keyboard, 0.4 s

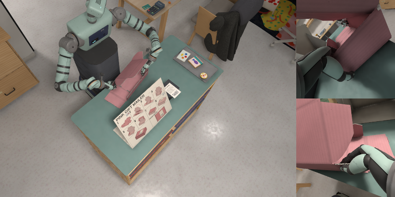R -185 1361 833, 35 50 79, 69 43 -58, 0, tips 10 35 104, 18 41 105, 3 49 105. L 45 1394 964, -12 99 -10, 55 15 82, 43, tips 13 -20 103, 18 -75 105, 3 -76 105. Base. Camera 2239, 5 89 46, 100 -5 0

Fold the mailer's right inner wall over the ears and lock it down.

L> x7 thumb 0 -3 0 index -1 3 0 middle 0 3 0
